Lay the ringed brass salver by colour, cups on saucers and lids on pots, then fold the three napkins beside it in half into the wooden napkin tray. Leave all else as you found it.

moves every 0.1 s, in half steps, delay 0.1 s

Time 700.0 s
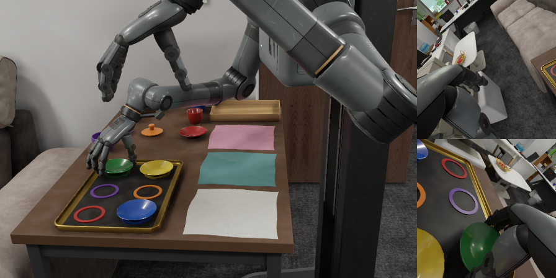C523 R427645545494600501422496437087t520496624i529601624m506599625r481615618e516607615 L471555425500600501600499509096t517513622i529394623m506393625r482393621e562565420

R501508503
R501508503502500501500
R500498500500500500500
hold
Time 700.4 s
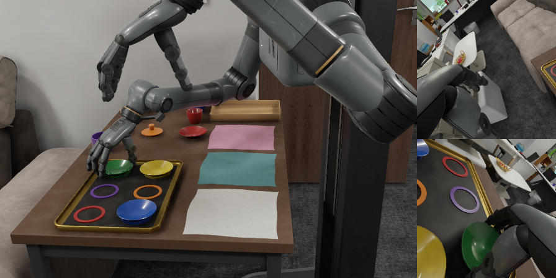C523 R427646545494600502422496437087t520497624i529601624m506599625r481615618e517608615 L471555425500600501600500509096t517513622i529394623m506393625r482393621e562565420

hold
hold
hold
hold
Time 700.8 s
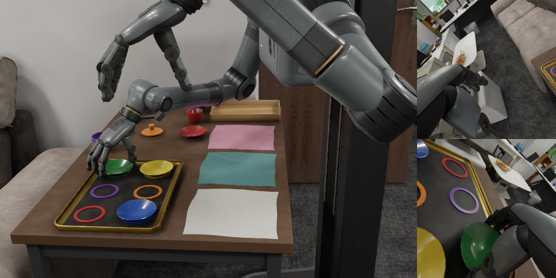C523 R427646545494600501422496437087t520497624i529601624m506599625r481615618e517608615 L471555425500600501600499509096t517513622i529394623m506393625r482393621e562565420

R499500502502500501500t500504501i500499500m500499500
Rt500501500
Rt500499500i500501500m500501500r500501500
Rt500499500i500501500m500502500r500502499
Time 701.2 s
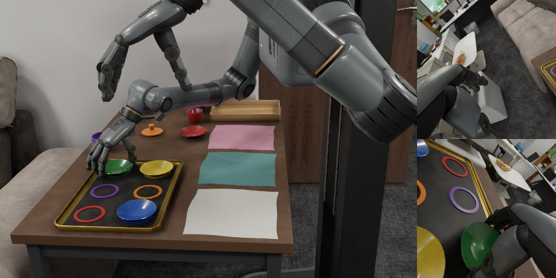C523 R426646545494600502422496437088t519496624i529601624m506600625r481615618e517608615 L471555425500600501600499509096t517513622i529394623m506393625r482393621e562565420

Rt500498500i500502500m500503500r500503498
Rt500498500i500502500m500503500r500503498
Rt500494498i501505498m500506499r499505496
Rt499488495i501508496m500510497r499505495
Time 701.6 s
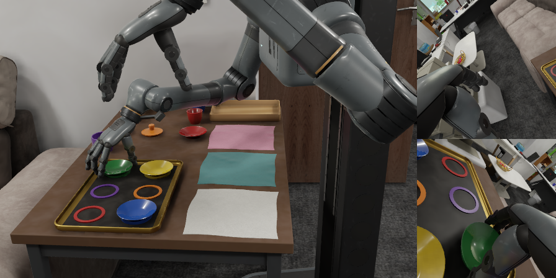C523 R426646545494600502422496437094t519493624i529605624m506603625r481618616e517608615 L471555425500600501600499509096t517513622i529394623m506393625r482393621e562565420

Rt498488495m500509497r500502497
Rt498492497r500498500
Rt499497498r500496502
Rr501495503
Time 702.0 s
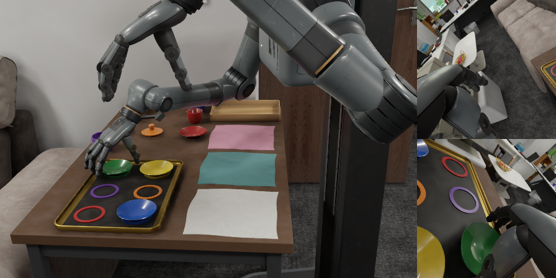C523 R426646545494600502422496437096t518481619i530612620m506612622r481620613e517608615 L471555425500600501600499509096t517513622i529394623m506393625r482393621e562565420

Rr501495503
R500498500r501495503
R501494498
R501484498
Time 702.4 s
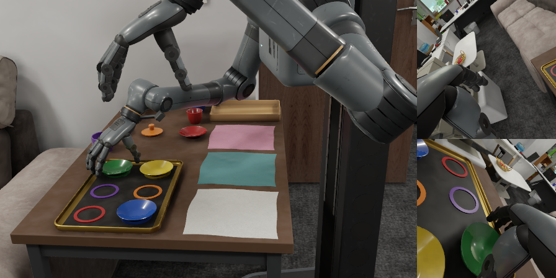C523 R426646545494600502422496437096t517481618i530612620m506613622r481614617e517608615 L471555425500600501600499509096t517513622i529394623m506393625r482393621e562565420

R503470503
R510454514
R524452528
R541470550500498500500
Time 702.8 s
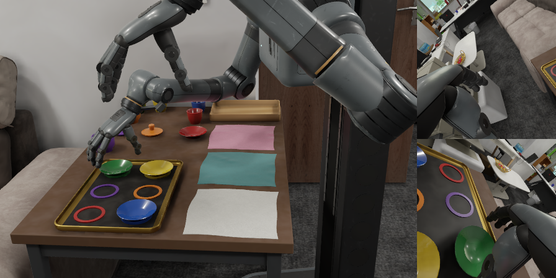C523 R428638547493600502422496437096t517481618i530612620m506613622r481613618e516607617 L470555425501600501600499509096t517513622i529394623m506393625r482393621e562565420

R553492569
R559500576500498500500
R560500574501496498500
R560502574
